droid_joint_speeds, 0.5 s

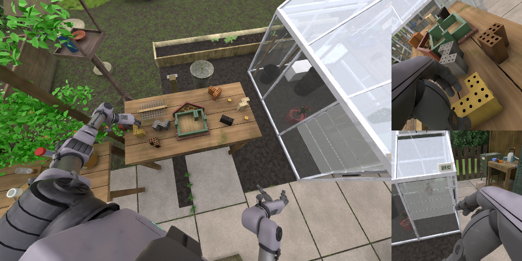R joints -33 19 128 145 59 -65, 355 -331 221, 67 5 -74, 22 -97 13, 96, tips 15 -12 123, 26 105 124, 5 106 125, -16 106 122, -40 102 103. L joints 2 48 50 96 -65 -97, 319 590 87, 0 0 -100, -68 74 0, 44, tips 15 -17 124, 23 -77 125, 5 -77 125, -11 -40 66, -27 -38 59. Torso joints 667. Base. Head 29 69. Camera 209 27 954, 32 17 -93, 48 -88 0

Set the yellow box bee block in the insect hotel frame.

[0.00, 0.00, 0.00, 0.00, 0.00, 0.00, 0.00, 0.000, 0.000, 0.000, 0.000, 0.000, 0.000, 0.000, 0.000, 0.000, 0.000, 0.000, 0.000, 0.000, 0.000, 0.000, 0.17, -0.08, -0.27, -0.08, -0.04, -0.17, 0.54, 0.000, 0.000, 0.000, 0.000, 0.000, 0.000, 0.000, 0.000, 0.000, 0.000, 0.000, 0.000, 0.000, 0.000, 0.000, 0.000, 0.000, 0.000, 0.000, 0.00, 0.00]
